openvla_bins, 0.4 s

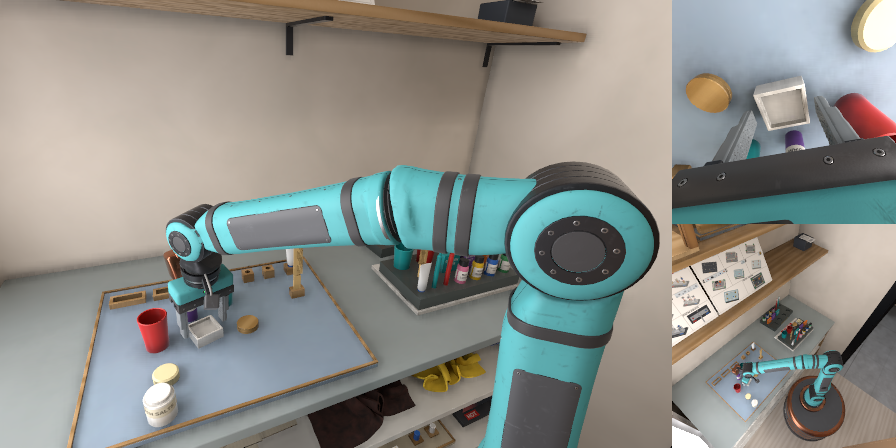R -274 205 739, -15 85 51, -73 25 -64, 71. Camera 557, 5 -91 -42

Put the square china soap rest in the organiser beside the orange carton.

128 131 130 128 128 128 164
